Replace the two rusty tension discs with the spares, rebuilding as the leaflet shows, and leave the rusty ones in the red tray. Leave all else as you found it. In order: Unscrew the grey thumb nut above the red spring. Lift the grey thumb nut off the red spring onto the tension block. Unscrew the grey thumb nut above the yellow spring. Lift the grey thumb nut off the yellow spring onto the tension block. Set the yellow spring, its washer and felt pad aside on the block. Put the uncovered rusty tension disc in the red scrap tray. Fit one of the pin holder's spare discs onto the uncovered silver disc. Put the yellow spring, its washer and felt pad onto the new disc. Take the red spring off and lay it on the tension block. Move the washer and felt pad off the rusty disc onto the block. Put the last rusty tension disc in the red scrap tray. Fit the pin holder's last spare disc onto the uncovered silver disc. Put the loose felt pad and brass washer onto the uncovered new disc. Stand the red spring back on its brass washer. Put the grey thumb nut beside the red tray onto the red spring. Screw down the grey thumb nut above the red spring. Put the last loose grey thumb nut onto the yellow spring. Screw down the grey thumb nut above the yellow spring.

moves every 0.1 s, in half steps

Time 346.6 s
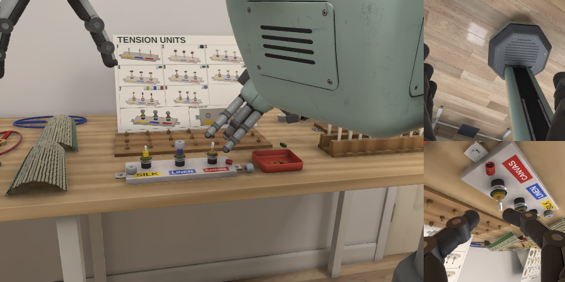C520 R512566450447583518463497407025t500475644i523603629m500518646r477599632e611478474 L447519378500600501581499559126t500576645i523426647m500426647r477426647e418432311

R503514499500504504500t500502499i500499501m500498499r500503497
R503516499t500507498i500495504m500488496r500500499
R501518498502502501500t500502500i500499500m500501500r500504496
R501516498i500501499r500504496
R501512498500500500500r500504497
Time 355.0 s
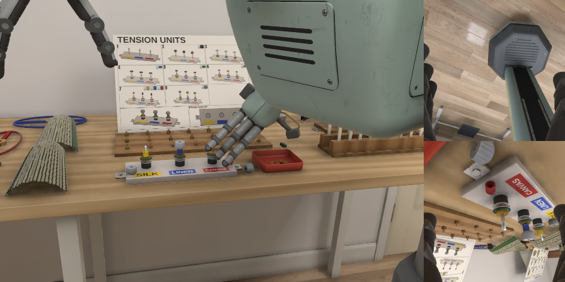C520 R512573450446582520461496408126t500427645i523601630m500571647r477600632e613483473 L447519378500600501581499559126t500576645i523426647m500426647r477426647e418432311

R501500498t500510500m500491500
R499500497499502497500t500510500m500490500r500503497
Rt500509500m500489500
R500500500499500497500t500508500m500490500
R500502500499500497500t500506500m500489500
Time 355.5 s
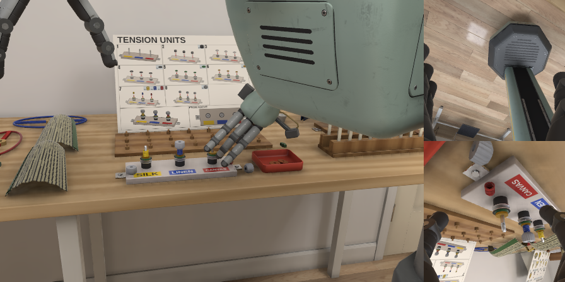C520 R512573450448583519461496408097t500440646i523601630m500556647r477599632e611483474 L447519378500600501581499559126t500576645i523426647m500426647r477426647e418432311

R500502500499500497500t500506499m500489499
R501502498499502497500t500506499m500489498
R501500498500502496500t500507499m500489494
R498500499500500496500t500508500m500489490
R498502499497500496500t500509499m500490487
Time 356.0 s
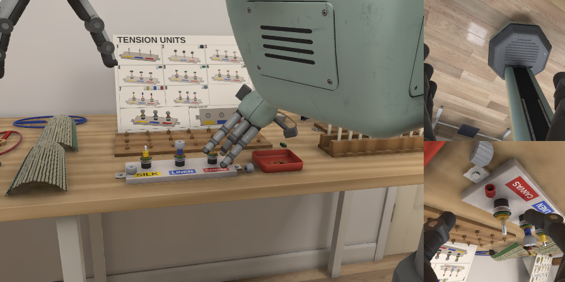C520 R512574450451585519460497409070t500449645i523601630m500537639r477599632e607482475 L447519378500600501581499559126t500576645i523426647m500426647r477426647e418432311

R500502500497502496500t500509496m500491489
R500502500500502496500t500510493m500491494
R500502500498500495500t500509490m500490498
R500502500498500495500t500510488m500495500
R498502499498502495500t500510490m500495500e475488506
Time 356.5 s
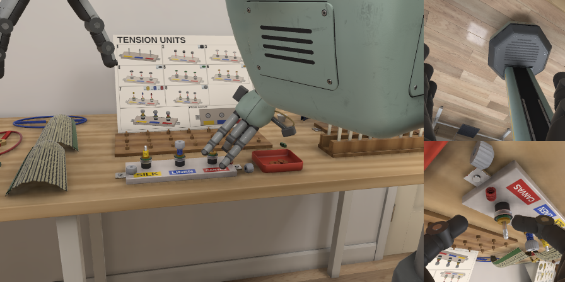C520 R511575450455587518459497409042t500465633i523601630m500525631r477599632e603481476 L447519378500600501581499559126t500576645i523426647m500426647r477426647e418432311

R498502499498502495500t500509494m500495500
R498502499498502495500t500507498
R501504498498502495500t500506500
R500502500t500506501
R500502500500500496500t500503500i500501499m500498499
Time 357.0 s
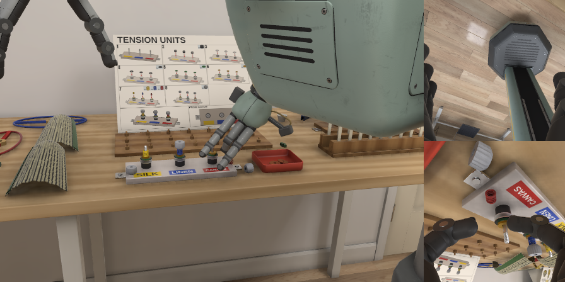C520 R511576450459589517457497410027t500475629i523601630m500520631r477599632e598479477 L447519378500600501581499559126t500576645i523426647m500426647r477426647e418432311

R501502498498500495500t500504498i500499501m500493497r500502499
R499500497497502496500t500501500i500501499m500501500r500504497
R498500499497502496500t500501500m500499500r500503497
R500502500499500497500t500502501i500502498m500504502r500502498
R500502500499500497500m500502501r500502498
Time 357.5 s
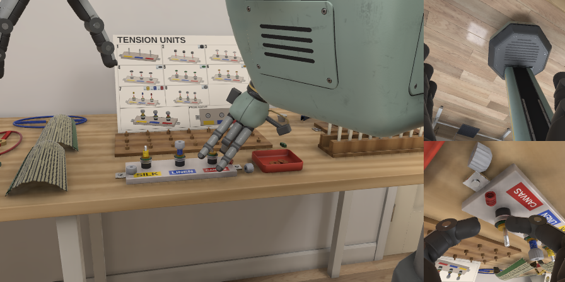C520 R511577450462591515456497410023t500477629i523601631m500519630r477600631e595478477 L447519378500600501581499559126t500576645i523426647m500426647r477426647e418432311

hold
R500500500499500497500i500503497
hold
R501500498499502497500
R501500498
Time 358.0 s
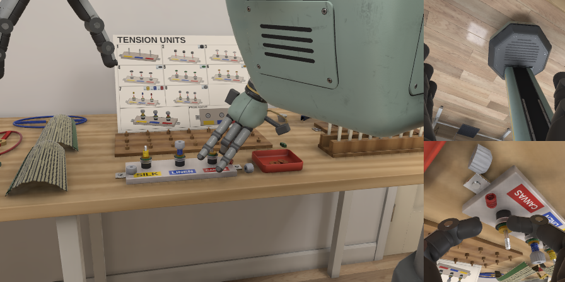C520 R510578450464592515455497411023t500479629i523601631m500520631r477601631e593478477 L447519378500600501581499559126t500576645i523426647m500426647r477426647e418432311

hold
R501500498501500498500
hold
hold
R500498500
hold
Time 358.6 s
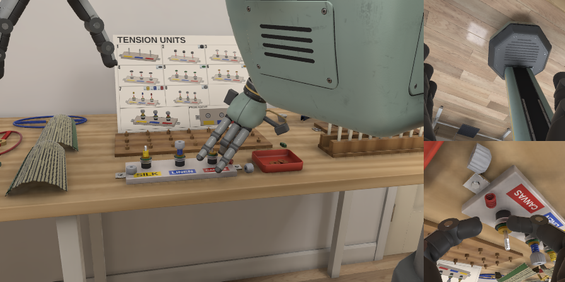C520 R510578451465592515455498411023t500479629i523601631m500520631r477601631e592478477 L447519378500600501581499559126t500576645i523426647m500426647r477426647e418432311

hold
R504510497
R504522497
R503524499
R503520499
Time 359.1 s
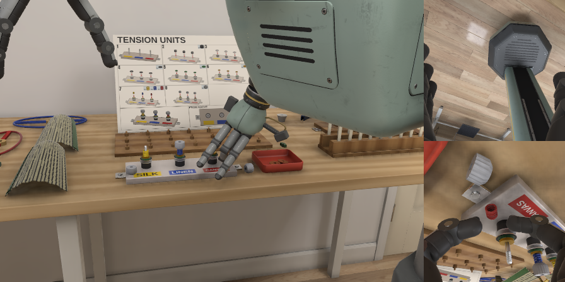C520 R510582451465593515455498411023t500479629i523601631m500520631r477601631e592481477 L447519378500600501581499559126t500576645i523426647m500426647r477426647e418432311

R504518497
R501514498t500502500i500502498m500498500r500502498
R500506500500498500500t500505500m500495500
Rm500495500
Rt500504500m500495500r500502498
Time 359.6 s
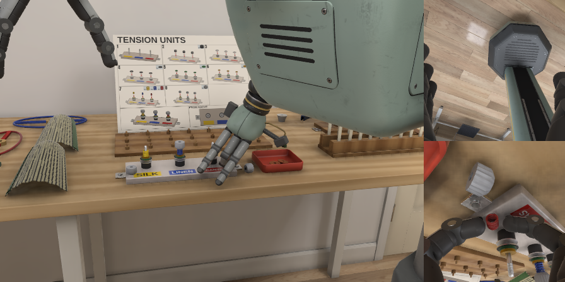C520 R511585451465593515456498410015t500482629i523600632m500515631r477600631e592483477 L447519378500600501581499559126t500576645i523426647m500426647r477426647e418432311

Rt500503500m500495500
R501500498500502500500t500503500m500495500
Rt500503500m500495500
Rt500504500m500498500
Rt500500499i500502498m500497498r500502498
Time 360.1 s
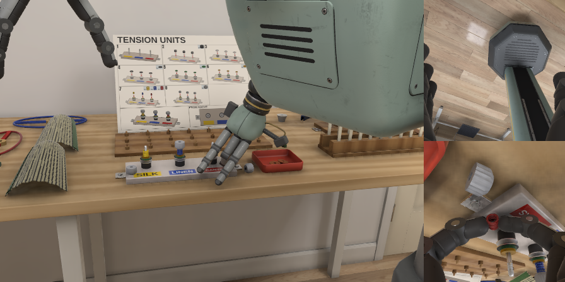C520 R511585450465593515455498411008t500485629i523600632m500511631r477600632e591483477 L447519378500600501581499559126t500576645i523426647m500426647r477426647e418432311

Rt500501498i500499501m500495496r500499501
Ri500496503r500496503
Rt500502499i500496503m500496498r500496503
Rm500497500
Ri500497502r500497502
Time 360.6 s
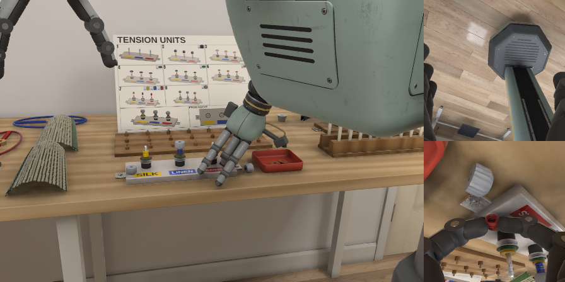C520 R510585450465593515455498411008t500485628i523595635m500510631r477595635e591483477 L447519378500600501581499559126t500576645i523426647m500426647r477426647e418432311

Ri500497502m500497499r500497502
Ri500497502r500497502
hold
hold
R501498498
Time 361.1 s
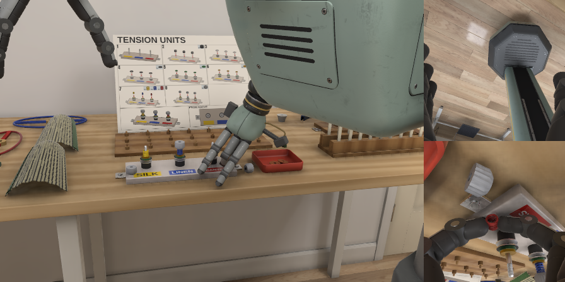C520 R510585450465593515455498411007t500485628i523592637m500510631r477592637e591483477 L447519378500600501581499559126t500576645i523426647m500426647r477426647e418432311

hold
hold
R503496499
R503494499
hold
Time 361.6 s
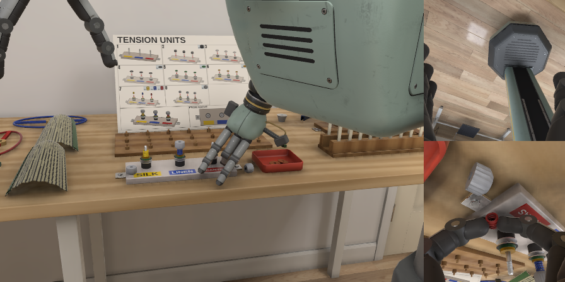C520 R511584450465593515455498410007t500485628i523592638m500510630r477592637e592482477 L447519378500600501581499559126t500576645i523426647m500426647r477426647e418432311

R500494500
R500492500
hold
hold
hold
R499496497
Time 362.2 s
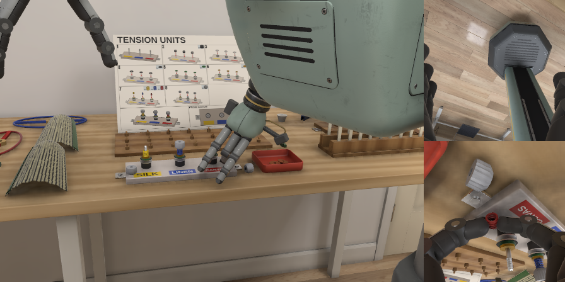C520 R511583450465593515455498411007t500485628i523592638m500510630r477592637e592482477 L447519378500600501581499559126t500576645i523426647m500426647r477426647e418432311

R498494495
R495494491
R493494490
R496494494
R499496497
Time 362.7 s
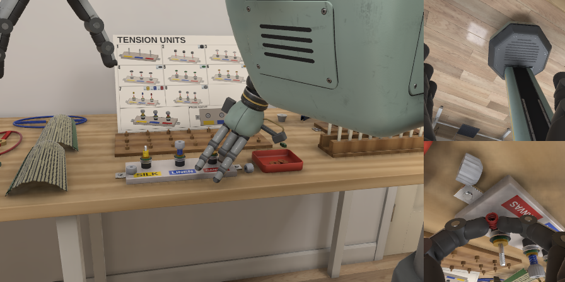C520 R509582449465593515455498411007t500485628i523592638m500510630r477592637e589481477 L447519378500600501581499559126t500576645i523426647m500426647r477426647e418432311

hold
Rt500501500i500499501m500496498r500499501
R503496499e497492501
R503476499
R501452498
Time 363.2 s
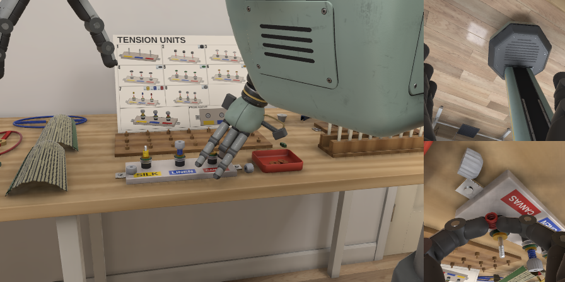C520 R509579449465593515455498411006t500485629i523591638m500509630r477591638e589479477 L447519378500600501581499559126t500576645i523426647m500426647r477426647e418432311

R501424498498500499500i500501499r500501499
R498408499496506494500e488432497
R493422501486526478500e442424493
R485450504473548459500t500502499i500499500r500499500
R478472505458566447500i500498501r500498501e395458484
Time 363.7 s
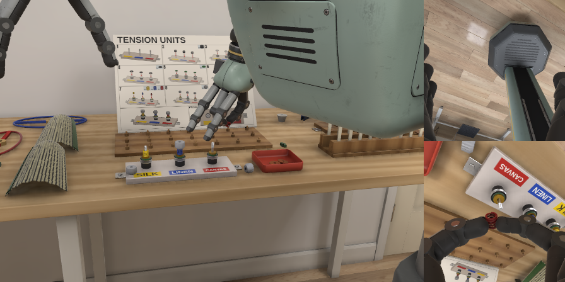C520 R507561449488599506434496425006t500485629i523591638m500509630r477591638e580463476 L447519378500600501581500559126t500576645i523426647m500426647r477426647e418432311

R477488507446576446500t500503499i500497502m500496498r500497502e409478482
R478494510435578454500i500497502r500497502e441510490
R482496509427580464500i500495503m500495498r500495503e468532498
R486496511422580477500t500503499i500495503r500495503e506558511
R489502510422578488500i500495502r500495503e536586517
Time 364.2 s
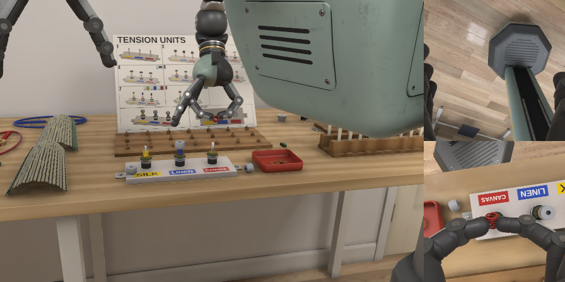C520 R502559451502582443400498494005t500486629i523585641m500509631r477586641e568467475 L447519378500600501581499559126t500576645i523426647m500426647r477426647e418432311

R496520509421572499500i500497502m500495497
R499538506424562507500
R503542504443544509500
R505536498463528509500
R504520495481514507500i500499500
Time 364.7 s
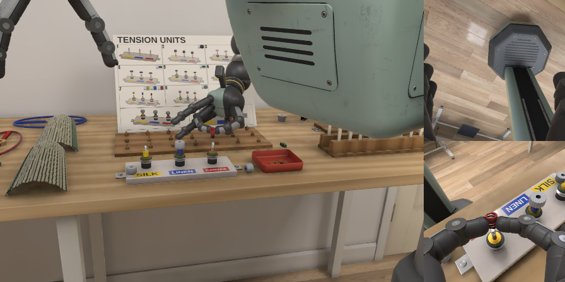C520 R501568452468541415407503537005t500486629i523583643m500509631r477583643e582494476 L447519378500600501581499559126t500576645i523426647m500426647r477426647e418432311

Ri500501499m500496498r500501499
Rt500502499i500504498m500497498r500503498
Ri500506497r500505497
R501500498i500505497r500505497
R501500498495500502500i500503498r500504498
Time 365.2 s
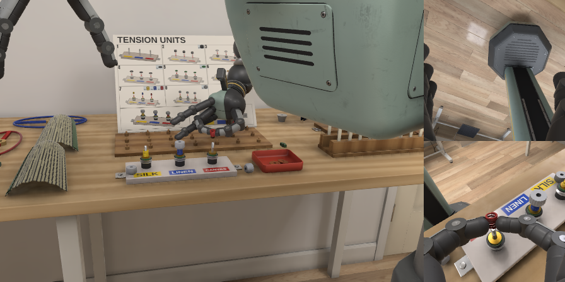C520 R501568452467540415407502537005t500486629i523588640m500509631r477588640e583496475 L447519378500600501581499559126t500576645i523426647m500426647r477426647e418432311

R500502496489500506500
R500504496483500508500
R502506496478500510500i500501499r500501499
R503506495478500510500
R503506495483500508500
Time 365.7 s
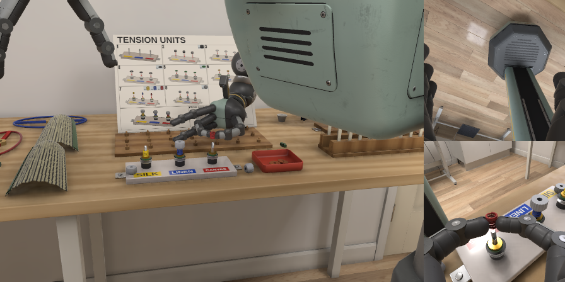C520 R500569451464522409407502537005t500486629i523590639m500509631r477590639e577501474 L447519378500600501581499559126t500576645i523426647m500426647r477426647e418432311

R502504496489500506500
R502504496492500503500
hold
hold
hold
R503502499
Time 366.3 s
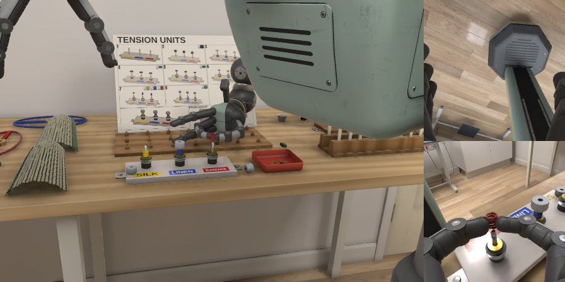C520 R500570450464517408407502537005t500486629i523590638m500509631r477590638e574503473 L447519378500600501581499559126t500576645i523426647m500426647r477426647e418432311

R503506499
R503508499
R501508498
R501508498
R501506498
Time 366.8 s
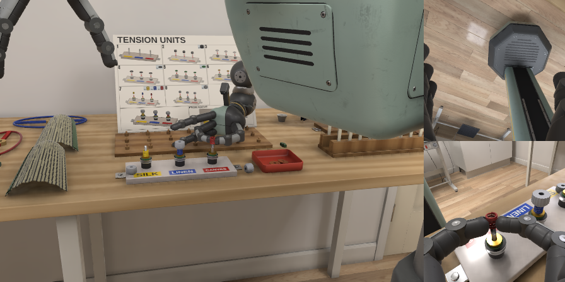C520 R501572451464517408407502537005t500486629i523590638m500509631r477590638e573504472 L447519378500600501581499559126t500576645i523426647m500426647r477426647e418432311

R501504498
hold
hold
hold
R503500499
R503502499
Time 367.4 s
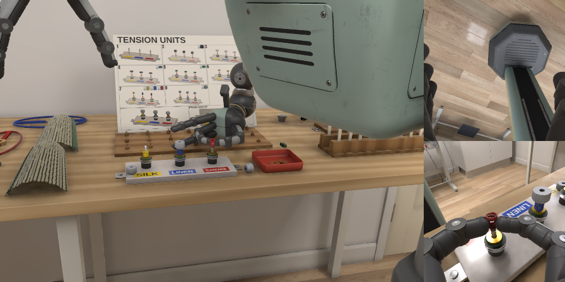C520 R501573451464517408407502537005t500486629i523590638m500509631r477590638e572504472 L447519378500600501581499559126t500576645i523426647m500426647r477426647e418432311

R501504498
R501504498m500497499
Rt500501500m500499500
Rt500499500m500501500
hold
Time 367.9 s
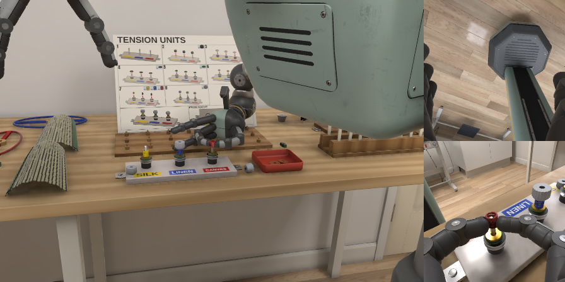C520 R501574451464517408407502537007t500485629i523590638m500510631r477590638e572505472 L447519378500600501581499559126t500576645i523426647m500426647r477426647e418432311

Rt500498500m500501500
Rm500501500
Rt500496500m500503500
Rt500494500i500504497m500508500r500504497
Rt500491500i500508494m500511500r500508495
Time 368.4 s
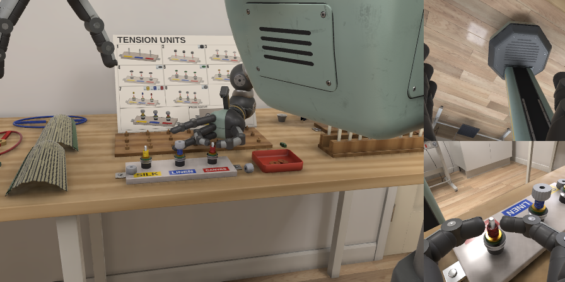C520 R501574451464517408407502537016t500480629i523592637m500515631r477592637e572505472 L447519378500600501581499559126t500576645i523426647m500426647r477426647e418432311

Ri500509494m500510500r500508494
Rt500496500i500508494r500507494
Ri500505496r500504497
Rr500502498
Rr500504496
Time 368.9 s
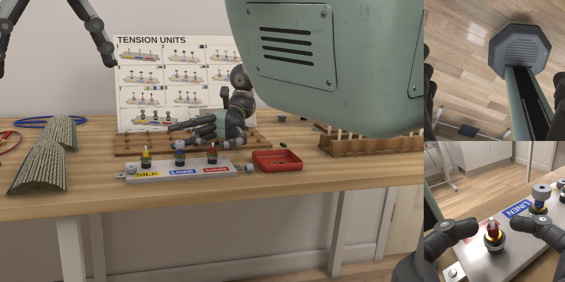C520 R501574451464517408407502537030t500475629i523601630m500523631r477599632e572505472 L447519378500600501581499559126t500576645i523426647m500426647r477426647e418432311

Ri500501499r500503497
hold
hold
hold
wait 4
R501482498511500496500t500499500m500501500
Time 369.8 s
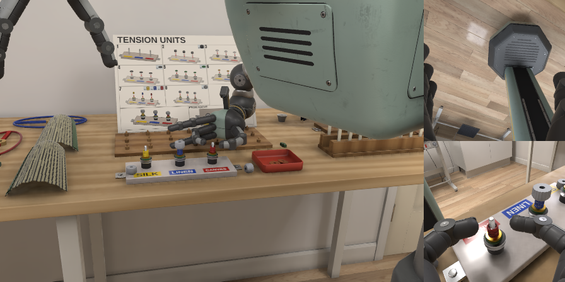C520 R501574451464518408407502537030t500475629i523602629m500523631r477602629e572505472 L447519378500600501581499559126t500576645i523426647m500426647r477426647e418432311

R502462496521500492500
R505440498536490488500
R507436494547476484500
R509450491556454489500
R515472487562430494500
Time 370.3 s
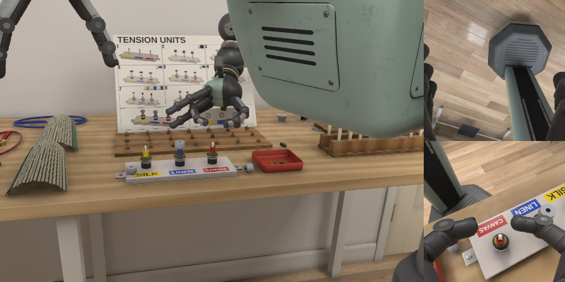C520 R503562450489557419401500513031t500474629i523602629m500524631r477602629e575485476 L448518378500600501581500559126t500576645i523426647m500426647r477426647e418432311

R518482489566418500500
R523486489565418508500e422382468
R528488487561416520500
R532492488557416529500
R532496488549416536500
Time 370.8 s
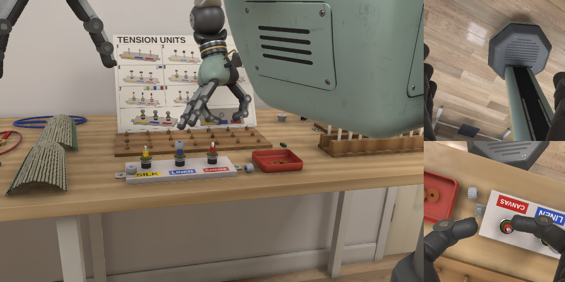C520 R510560448521594472422499438032t500474629i523602629m500524631r477602629e560456470 L447519378500600501581499559126t500576645i523426647m500426647r477426647e418432311

R529502489542414542500
R528508491531414547500e562466505
R530512492523414550500e589482513
R531512495514418551500
R529512496506424549500
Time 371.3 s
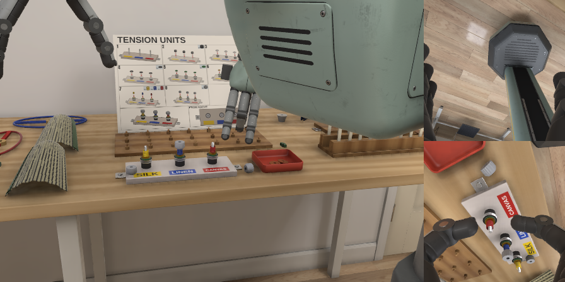C520 R517563447485599499492497400032t500474629i523602629m500524631r477602629e581449472 L447519378500600501581499559126t500576645i523426647m500426647r477426647e418432311

R528516497498428547500
R525520498490428544500e647564498
R520532500489438537500e610568492
R511552501493460525500e563578496
R504562500496480514500e526576501
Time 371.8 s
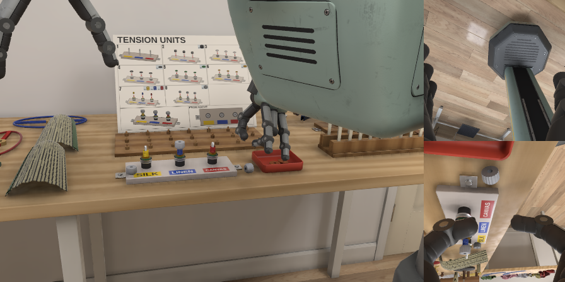C520 R521573446460589477544497410032t500474629i523602629m500524631r477602629e613467473 L448519378500600501581499559126t500576645i523426647m500426647r477426647e418432311

R503556499497492505500e505558503
R501534498e501534503
R504516497
hold
R501498498
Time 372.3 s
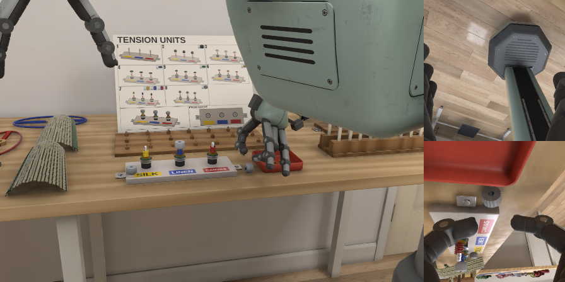C520 R521580446459588476546496411032t500474629i523602629m500524631r477602629e614476473 L448519378500600501581499559126t500576645i523426647m500426647r477426647e418432311

hold
hold
R500512500500504500500e500518500
R502526501500508500500e503532499
R503530499500508500500e505532498
R503524499500508500500e504530497
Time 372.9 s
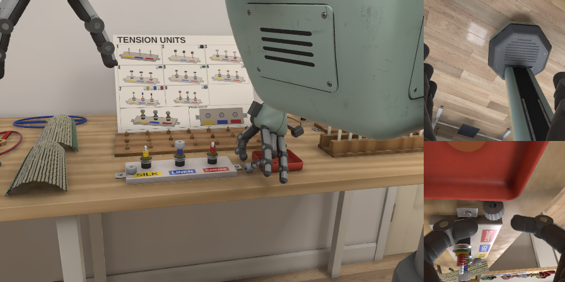C520 R521584447459588477542496409032t500474629i523602629m500524631r477602629e615481473 L447519378500600501581499559126t500576645i523426647m500426647r477426647e418432311

R501520498e503520499
R501516498t500502500m500498500e498518499
R500508500t500506500m500494500
R500502500502498501500t500509500m500491500
Rt500509500m500494500
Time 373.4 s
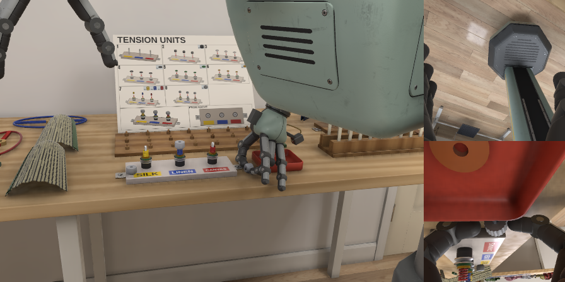C520 R521588447458588478540497409022t500479629i523602629m500519631r477602629e615484472 L447519378500600501581499559126t500576645i523426647m500426647r477426647e418432311

R502498496500502500500t500502500m500494500
Rt500497499m500497498
Rt500500498i500496503m500492495r500496503
Rt500504496i500494505m500488493r500494505
Rt500506496i500494505r500494505
